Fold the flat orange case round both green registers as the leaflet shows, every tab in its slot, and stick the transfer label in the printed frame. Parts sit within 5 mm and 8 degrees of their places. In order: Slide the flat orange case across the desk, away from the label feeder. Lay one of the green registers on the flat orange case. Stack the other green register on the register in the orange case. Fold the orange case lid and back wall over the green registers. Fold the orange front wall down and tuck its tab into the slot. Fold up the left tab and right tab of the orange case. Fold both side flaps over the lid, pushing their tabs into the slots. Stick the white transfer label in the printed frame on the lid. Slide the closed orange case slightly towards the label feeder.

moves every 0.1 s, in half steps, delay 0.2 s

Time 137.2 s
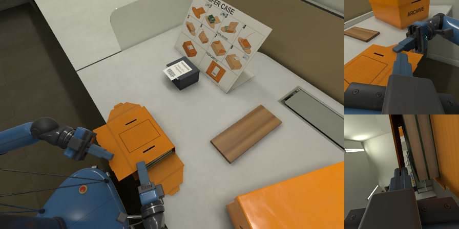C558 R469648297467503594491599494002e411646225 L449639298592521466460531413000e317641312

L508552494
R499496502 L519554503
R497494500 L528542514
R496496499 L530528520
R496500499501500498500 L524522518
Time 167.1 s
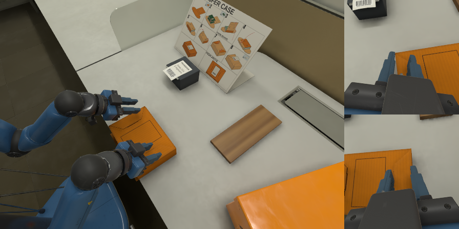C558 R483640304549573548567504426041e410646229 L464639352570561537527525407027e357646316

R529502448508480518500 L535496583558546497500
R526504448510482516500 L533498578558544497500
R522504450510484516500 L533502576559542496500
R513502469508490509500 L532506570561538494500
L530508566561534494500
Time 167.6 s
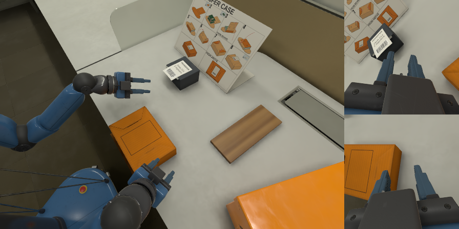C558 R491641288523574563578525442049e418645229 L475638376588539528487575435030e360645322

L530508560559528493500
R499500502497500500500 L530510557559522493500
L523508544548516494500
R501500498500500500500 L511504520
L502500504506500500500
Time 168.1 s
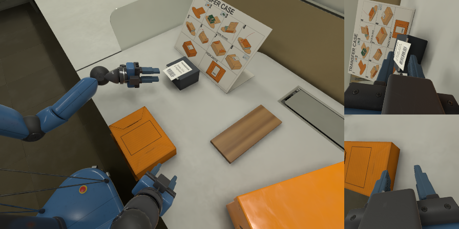C558 R492641287521574564578526444049e419645229 L484640392596520521482597486030e367643330

hold
L498500499500500500500
hold
hold
L510518503
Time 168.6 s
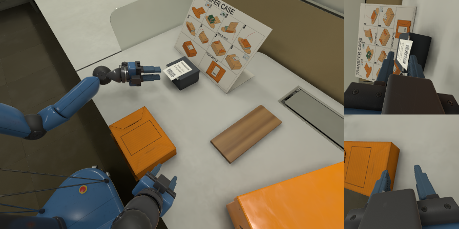C558 R492641287522574564578526444049e419645228 L484640393596520521482598489030e367643331

L521534510500500500494
L524530515
L527518518500500500486
L527508518
L524502515
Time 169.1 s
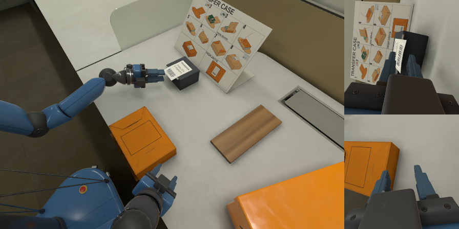C558 R492641287522574564578526444049e419645228 L488646395596520521483598489018e369642332

L513500509
hold
hold
L500498500500500500484
hold
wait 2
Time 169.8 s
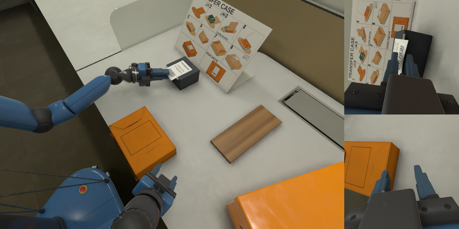C558 R492641287522574564578526444049e419645228 L493646398596520521482598489016e374639336

hold
hold
hold
hold
L500496500
L502488501
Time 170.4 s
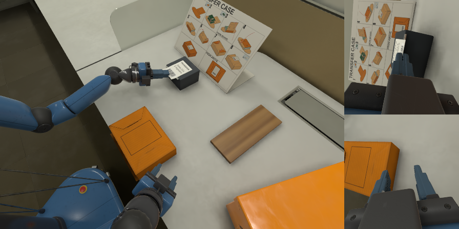C558 R492641287522574564578526444049e419645228 L493646398596519521483598489000e374639336

L503478503
L505472504
L505466504
L500454500
L493434496
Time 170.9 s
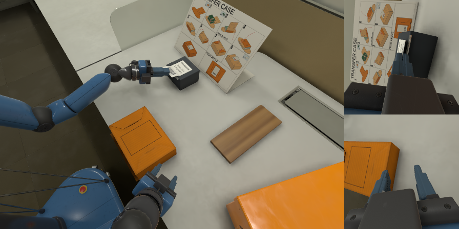C558 R492641287521574564578526444049e419645228 L494642399596520521482598488000e376639337

L485422487
L483426464
L483440440
L481458418499500502500
L476472403497498503500
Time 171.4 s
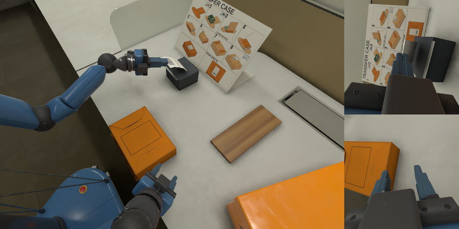C558 R492641287522574564578526444049e419645228 L492627395596520521482598489000e375639336

L471484396497498503500
L468490393497498503500
L468496393
L468500396499498502500
L465502396497498503500
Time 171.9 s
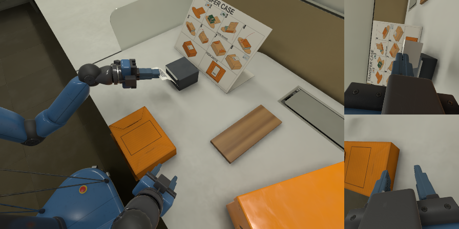C558 R492641287522574564578526444049e419645228 L483619366595523523480597486000e363645321

L464504395497500503500
L462506396
L460508397497502503500
L458508398
L460508405497502503500
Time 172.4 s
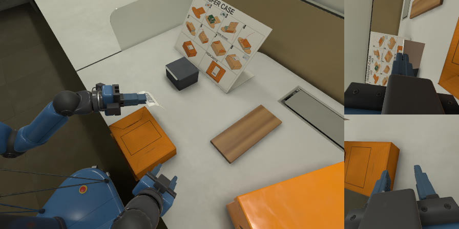C558 R492641287521574564578526444049e419645229 L473620338594525524478596484000e348646314

L477506441
L494504479
hold
hold
hold
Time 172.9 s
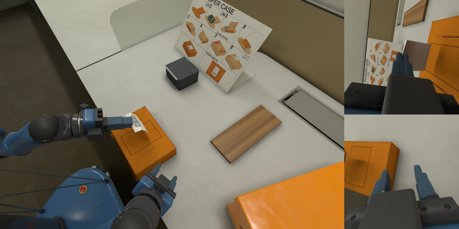C558 R492641287522574564578526444049e419645228 L466622322593527523476596483000e342646315

hold
L487524491
L477550483502498501500
L473558482
L476556485500498500500
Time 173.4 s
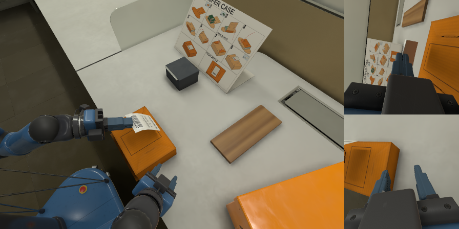C558 R492641287521574564578526444049e419645228 L464626320593528523476596483000e337646315

L484552488
L489546491
L491540495
L493534496
L494528495
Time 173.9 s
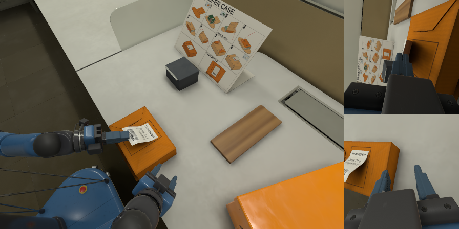C558 R492641287521574564578526444049e419645228 L459640317593528524476596483000e329644318

L495522496500500500512
L497512497
hold
L500500500
L498500499
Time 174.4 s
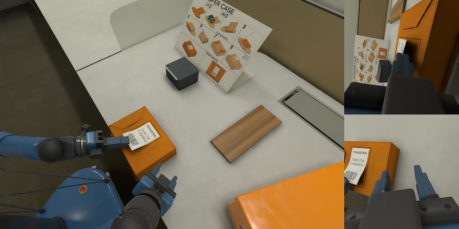C558 R492641287522574564578526444049e419645228 L458646316593528524476596483012e327644319

L488498492
L478496486
L473496482
L475496483
L485498490
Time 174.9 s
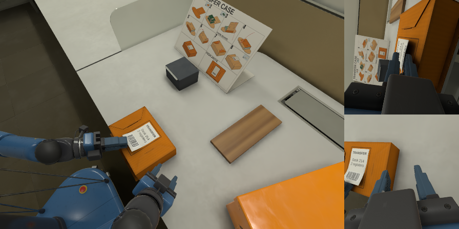C558 R492641287521574564578526444049e419645228 L455645314593528524476596483012e324643321

hold
hold
L516496506505502522500
L529494512509506542500
R500500500 L534498513507506532500
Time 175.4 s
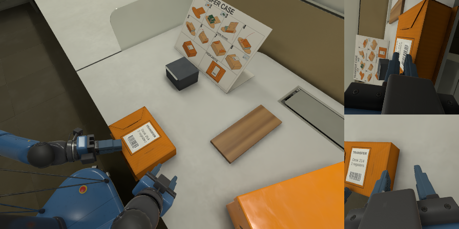C558 R492641287522574564578526444049e419645228 L453645313592530524473595484012e326644320

L531508516
L518520513
L505524504
L498508499
L502496501
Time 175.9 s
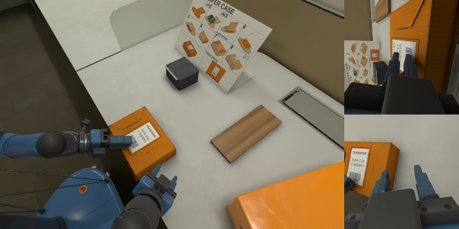C558 R492641287521574564578526444049e419645228 L460647316586545523456589488012e334645317

L518492513
L531494522
L523506517
L506516505
L500504500
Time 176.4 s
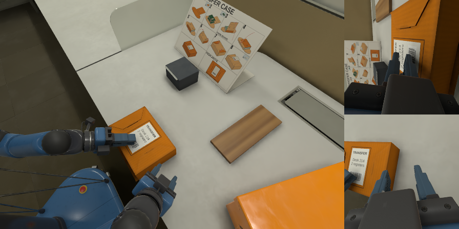C558 R492641287521574564578526444049e419645228 L464647319586545523456589488012e339646315

L502496501
L516492512
L531494522
L524508518
L506516505
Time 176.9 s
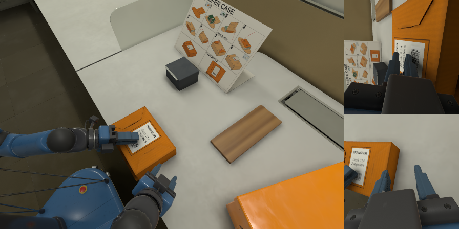C558 R492641287522574564578526444049e419645228 L467646321586545523456589488012e343646315

L498504499
L502496501
L516492512
L531494522
L524506515
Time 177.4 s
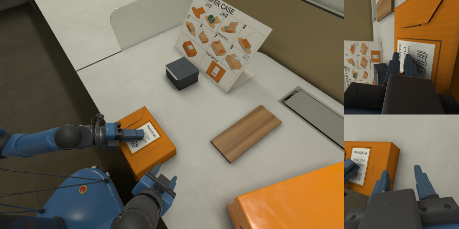C558 R492641287522574564578526444049e419645228 L470647323586545523456589488012e345646314

L507516504
L500504500
L502496501
L518494513
L531494522
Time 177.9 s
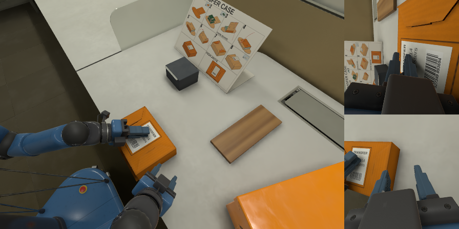C558 R492641287522574564578526444049e419645229 L474647326586545523457589488012e348646314

L523506517
L506514505
L500504500
L500496500
hold
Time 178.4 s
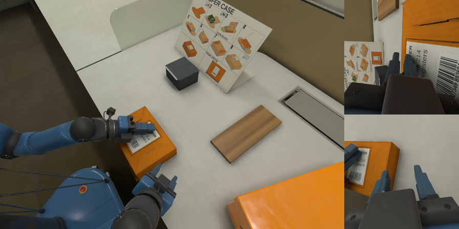C558 R492641287522574564578526444049e419645228 L479647329587545523457590488011e352646314

L498496499
hold
hold
hold
hold
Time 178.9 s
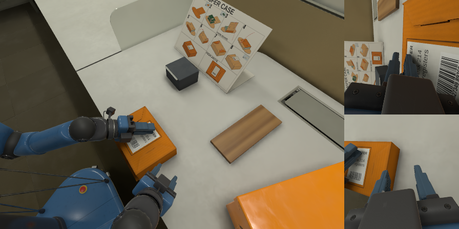C558 R492641287522574564578526444049e419645228 L479647329586545523456589488012e353646314

L492466509498498499504
L479432521494496498523
L454436545487492497500
L428458568480486496540
L414482579477482496540
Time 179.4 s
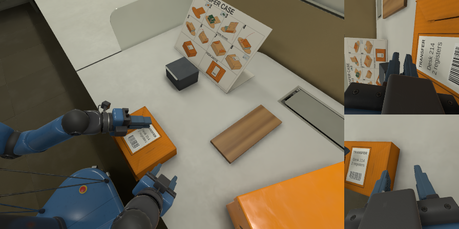C558 R492641287521574564578526444049e419645228 L473636334586545524458589482012e352646315

L407500581474480499534
L404512578474478499500
L410518571476480498500
L444512544484488500500
hold
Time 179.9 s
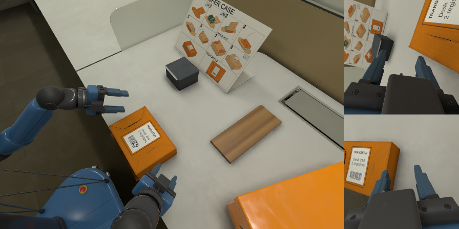C558 R492641287521574564578526444049e419645229 L451636353583549527465583457060e339646311

L500502503
L502502501500498500500
hold
hold
R466500521492506501503
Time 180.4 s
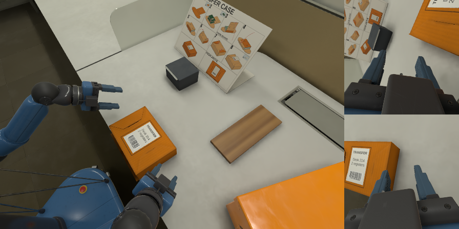C558 R492641287521574564578526444049e419645228 L446637357582550528467581452060e336645309

R435502542480512501505
R421502546479514500500
R421502543482516500507
R419506539482516500500
R419510533482514500503
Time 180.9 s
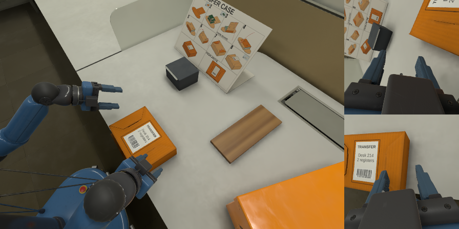C558 R476642296527582550571517432056e413646230 L446637357582550528467581452060e336645309

R418514527486514498500
R415520522487514497500
R416530518490514497500
R424540514493512496500
R446552517495510493500
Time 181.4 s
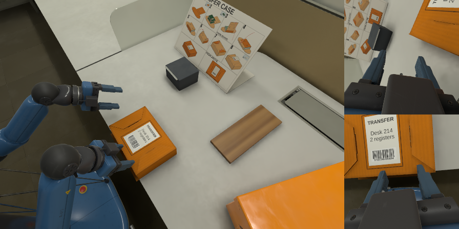C558 R453647303536587533561505421059e408646227 L446637357582550528467581452060e336645309

R470560519498508493500
R494554519
R513540516
R522522514
R522506514
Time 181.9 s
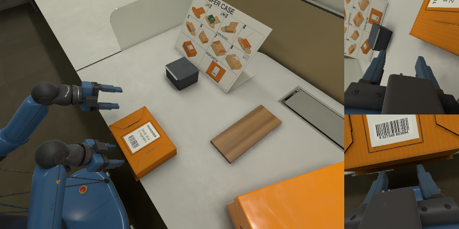C558 R446660308542586528556500417059e406646222 L446637357582550528467581452060e336645309

R521498515
R521498515
R522500514
R522500514
R513500509
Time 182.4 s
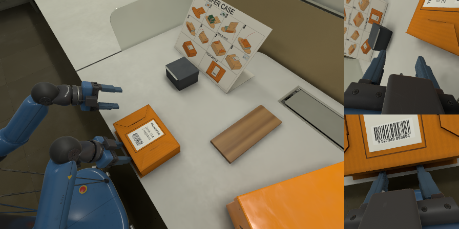C558 R452662312541587528556500417059e407646227 L446637357582550528467581452060e336645309

hold
hold
R486478488
R476456476
R488438471
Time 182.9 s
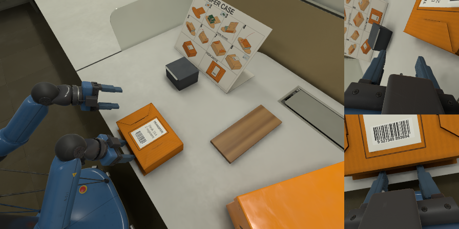C558 R453660312541586529556501417059e407646228 L446637357582550528467581452060e336645309

R508428470
R533438468503496500500
R554454465507492501500
R568470461509490502500
R574480460510490501500
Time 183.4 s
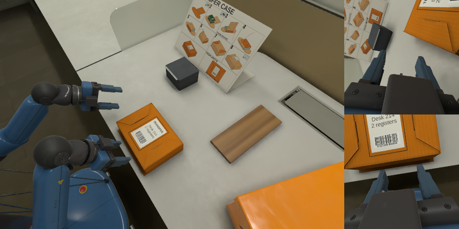C558 R458644304540586533559503419059e409646230 L446637357582550528467581452060e336645309

R576484460510490501500
R574486460510490501500
R575486462510490501500
R570486465510490501500
R542490478506494500500
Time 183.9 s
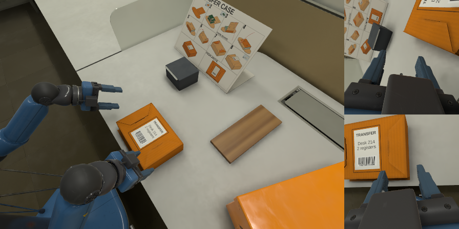C558 R479639292534582545567512427059e413646230 L446637357582550528467581452060e336645309

R514496493
hold
hold
hold
hold
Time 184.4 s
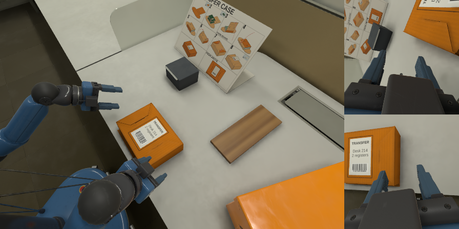C558 R484638290533581548569514429059e416646231 L446637357582550528467581452060e336645309

hold
hold
hold
hold
hold
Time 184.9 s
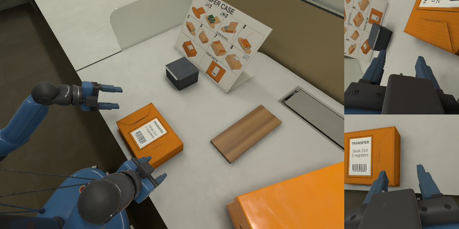C558 R484638290533581548569514429059e416646231 L446637357582550528467581452060e336645309

hold
hold
hold
hold
hold
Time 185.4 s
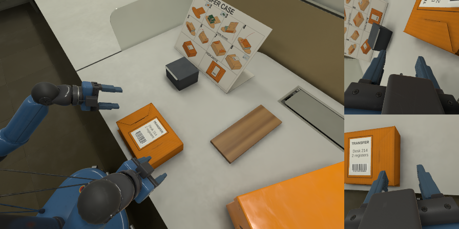C558 R484638290533581548569514429059e416646231 L446637357582550528467581452060e336645309

done
